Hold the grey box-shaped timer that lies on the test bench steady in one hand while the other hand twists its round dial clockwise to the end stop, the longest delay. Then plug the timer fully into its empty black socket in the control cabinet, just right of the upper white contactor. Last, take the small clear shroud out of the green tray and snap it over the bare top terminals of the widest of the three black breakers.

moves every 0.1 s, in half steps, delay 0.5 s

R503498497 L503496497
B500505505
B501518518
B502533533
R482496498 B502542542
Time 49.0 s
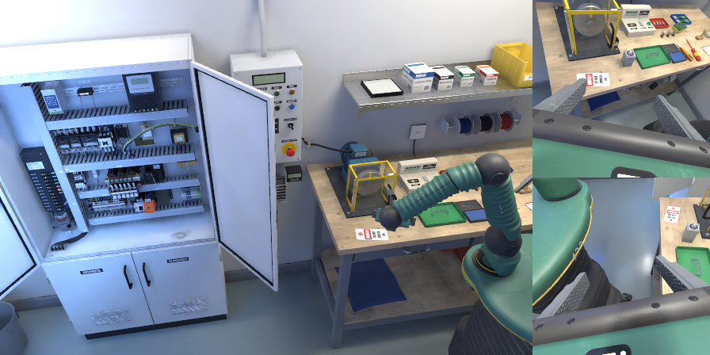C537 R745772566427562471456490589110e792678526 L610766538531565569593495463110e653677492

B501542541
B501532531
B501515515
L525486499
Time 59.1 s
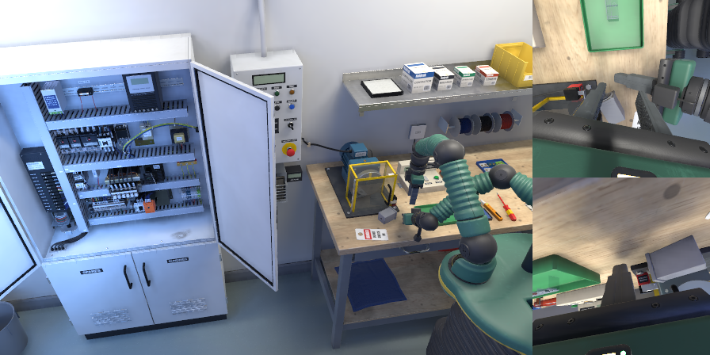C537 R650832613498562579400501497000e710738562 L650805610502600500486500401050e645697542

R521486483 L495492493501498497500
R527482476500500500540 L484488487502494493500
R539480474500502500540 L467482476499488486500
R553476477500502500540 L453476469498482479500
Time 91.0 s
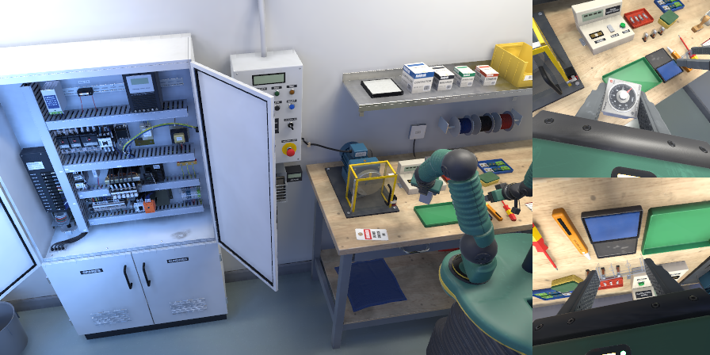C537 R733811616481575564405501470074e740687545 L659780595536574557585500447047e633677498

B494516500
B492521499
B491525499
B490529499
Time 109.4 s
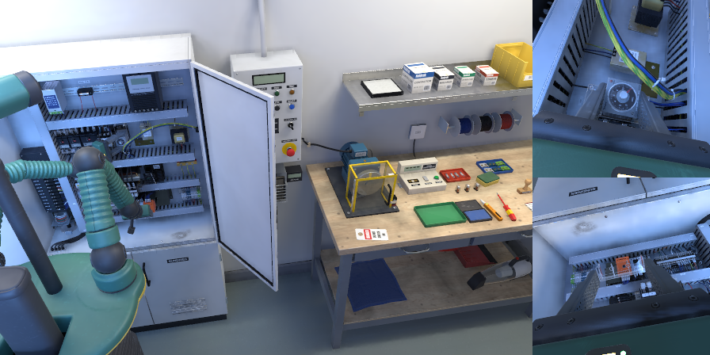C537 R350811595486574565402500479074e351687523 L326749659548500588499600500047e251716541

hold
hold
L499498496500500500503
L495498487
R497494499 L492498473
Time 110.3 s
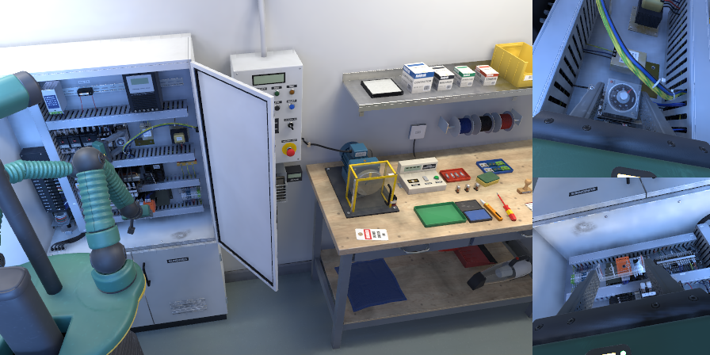C537 R350811595486574565402500479074e351687523 L326749659548501588499600500059e251716540

R433418542531482507500 L450510417491496499500
R430412545533484506500 L435522418485492500500
R430410545535488508500 L419536425477488501500
R430412545535490508500 L407546429470484501500
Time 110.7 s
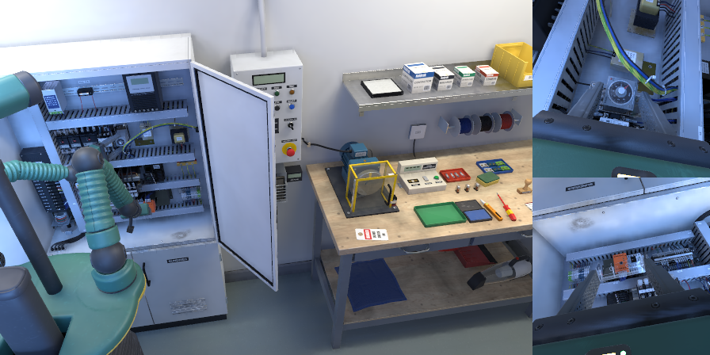C537 R346807597483571569403501476074e350685521 L322750649547500588499600500059e246709535

R430412545533494508500 L402550431466484501500
R432410544532498509500 L401552429466482501500
R433410544532500509500 L401552429466482501500
R433410544530504510500 L403552429466482501500
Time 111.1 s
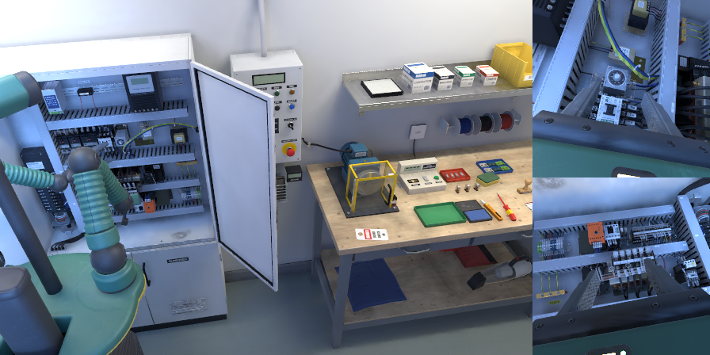C537 R332791606472554579406502465074e349683517 L311753633544507590499600492069e239698524

R434412545528508510500e481506501 L402552427466482501500
R436412545525510509500e490508508 L402552427466482501500
R438414544522514511500e494508511 L405550428467484502500
R442414543517516510500e490510513 L411546434468484502500
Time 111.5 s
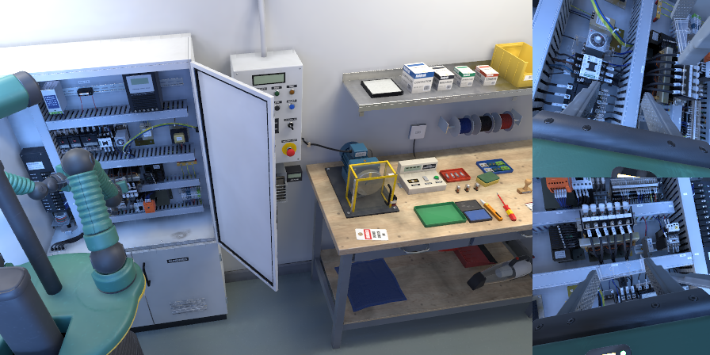C537 R318772616466532588407505463074e345683515 L291764618533528590501595470069e236688510

R445420539514516509500e489514515 L432536447477488501500
R449430535512514508500e488516518 L456522464485492500500
R465446525509512507500e490516517 L479510480492496501500
R480464514506508504500 L495500493496498501500
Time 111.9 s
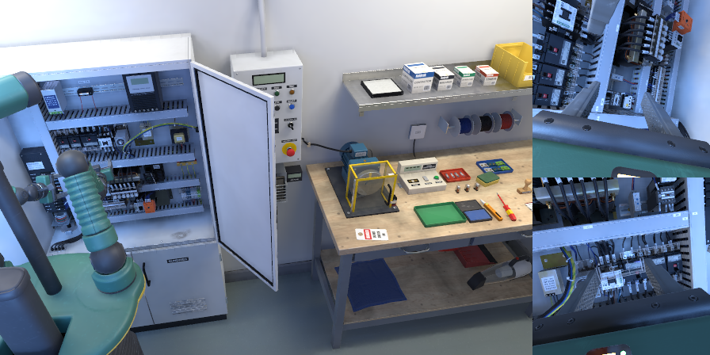C537 R303755626470513595405506469074e342685516 L270775604522549584506586449069e235682497

R494482507
R500492500
hold
hold
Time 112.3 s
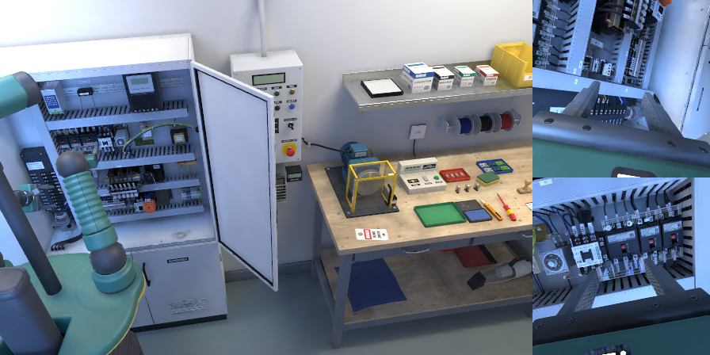C537 R291739634481502598402502480074e340687519 L257782594516561578510577437069e234681491

hold
hold
hold
L504496500
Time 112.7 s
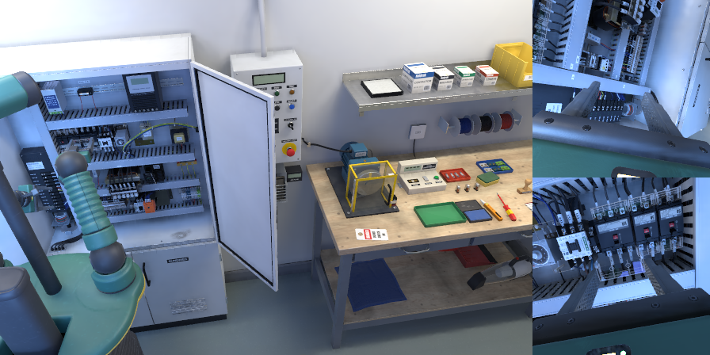C537 R289736636483500599401501483074e339688519 L257783594515562577510577437069e234681491

hold
L504498499
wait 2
R502496499
R501496513
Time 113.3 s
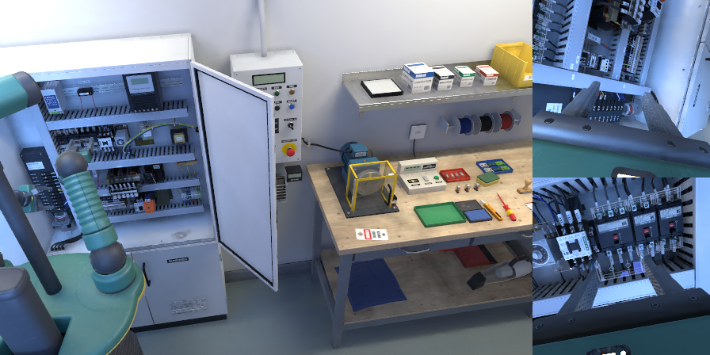C537 R289736636483500599401501483074e339688519 L257782594515562577510577437069e235681492

R500496528
R497496546501500502500
R495496558
R492496557
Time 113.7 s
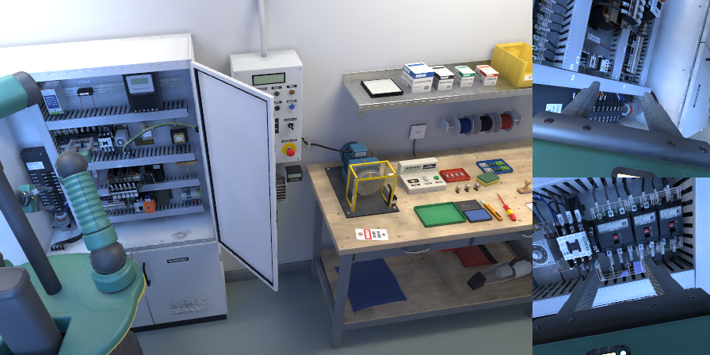C537 R289736636483500599401501483074e339688519 L257783594515562577510577437069e234681492

R494494550500500500500
R497494540
R498494533
R499496524
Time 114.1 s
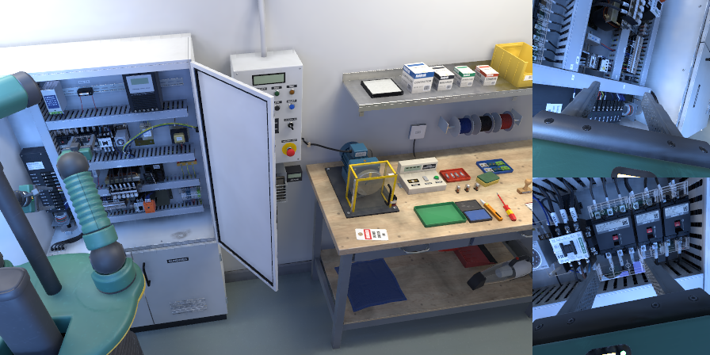C537 R288736647483500599401500483074e337692525 L257783594515562577510577437069e235681492

R500498517
R501498508
R501498504
hold
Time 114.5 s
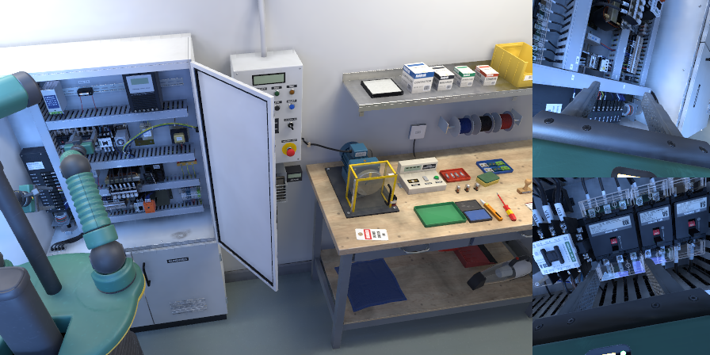C537 R286736655484500599401500484074e335698530 L257783594515562577510577437069e235681492

hold
hold
R502498499500500500510
R502498499500502500507
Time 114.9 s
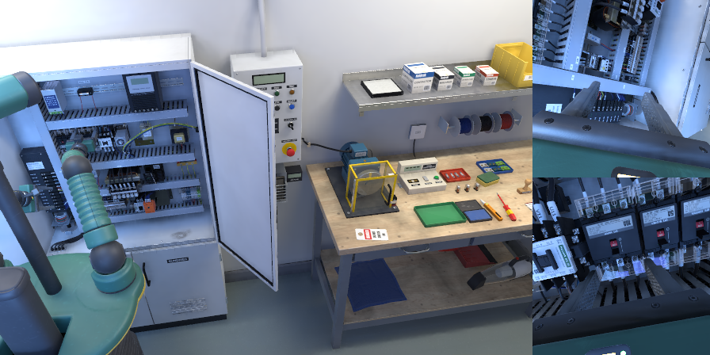C537 R286736658483500599401500483074e335700531 L257783594515562577510577437069e235681492

hold
hold
R507498497
R507498491
R506496487500500500495
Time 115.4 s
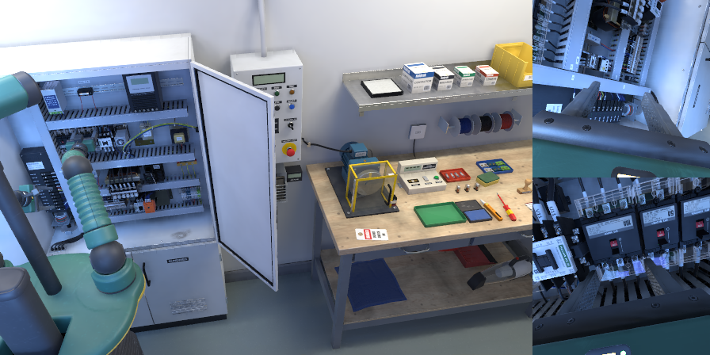C537 R286736657483500599401500483082e335700531 L257783594515562577510577437069e234681492

hold
R504494494501500502495
hold
R502498499500500500495
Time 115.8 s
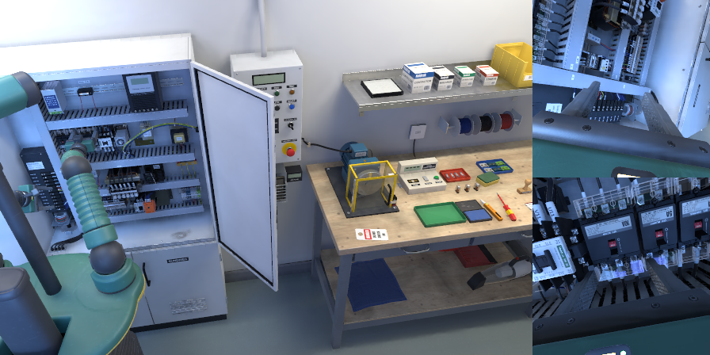C537 R286737657483500599401500483081e335700531 L257783594515562577510577437069e235681492

hold
R503496497500500500495
hold
R503496497500500500495
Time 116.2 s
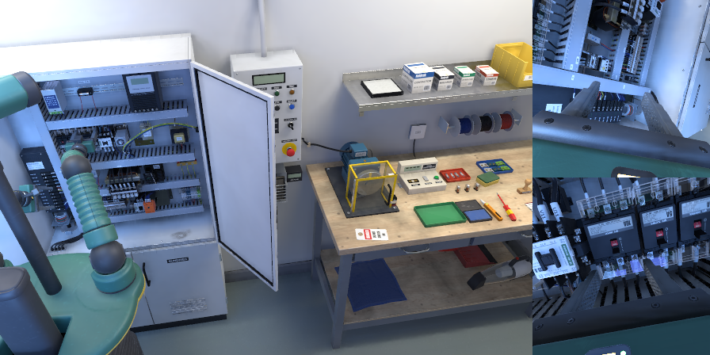C537 R287736656483500599401500483071e335699531 L257783594515562577510577437069e235681492

hold
R503498497500500500495
R503496497
R503496497500500500495
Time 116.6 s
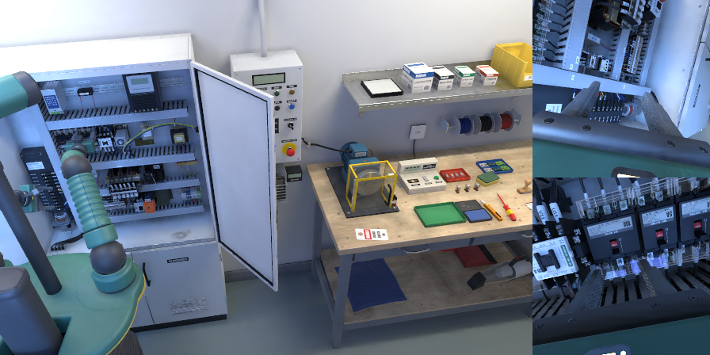C537 R286737656483500599401500483061e335699531 L257783594515562577510577437069e235681492

hold
hold
hold
R503496501
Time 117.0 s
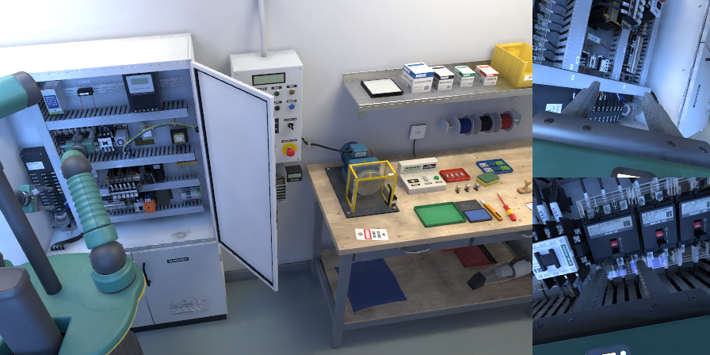C537 R286737656483500599401500483051e335699530 L257783594515562577510577437069e235681492

R502496506
R501496508
R501496508
R500496511
R500498515
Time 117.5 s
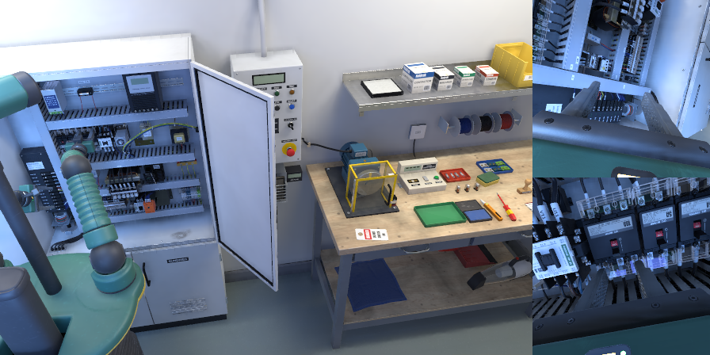C537 R286737656483500599401500483046e335699531 L257783594515562577510577437069e235681492

R499498520
R499498524
R500498526
R499498524
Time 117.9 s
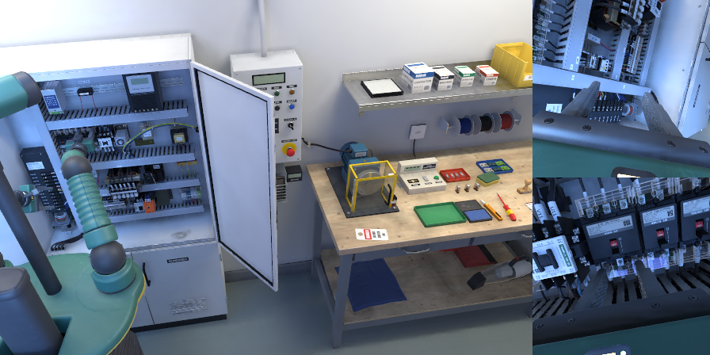C537 R286736657483500599401500483046e335700531 L257782594515562577510577437069e235681492

hold
hold
R498498518
R500498511
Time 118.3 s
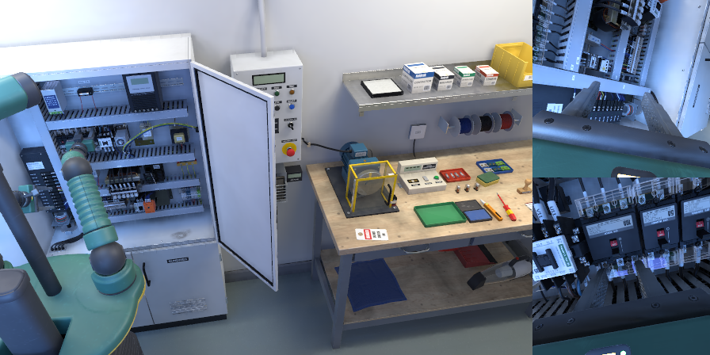C537 R286736658483501599401500483046e334702532 L258782593515561577510577437069e234681492

R503498497
R506498478
R509498453
R513494430501500502540
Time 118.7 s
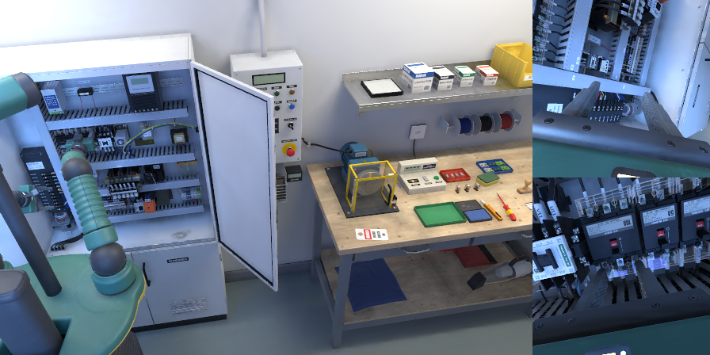C537 R286736658483501599401500483046e334701532 L258782593515561577510577437069e234681492

R518496420501500502540
R517502418500500500540
R516506421500500500528
R515508425e515474473
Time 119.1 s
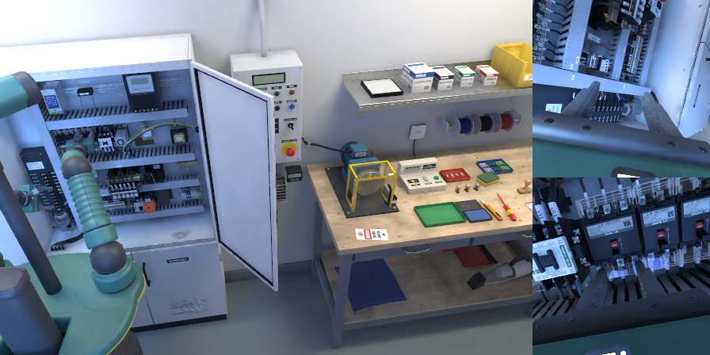C537 R286737656483501599401500483046e335697529 L257783595515562577510576436069e234681492

R512506439e514480481
R510502455
R506498476
R503498490
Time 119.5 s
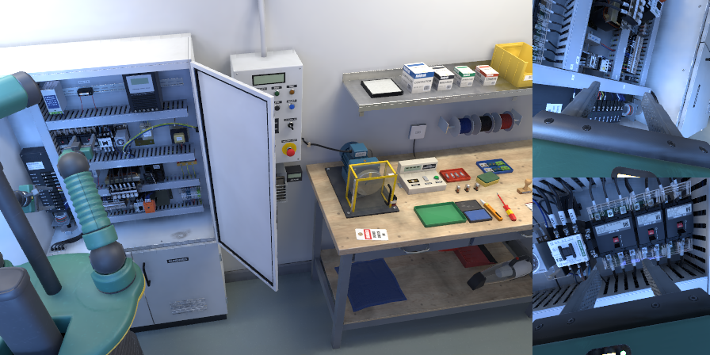C537 R290738638483500599401500483090e338689521 L257783594515562577510577437069e234681492

hold
hold
hold
hold
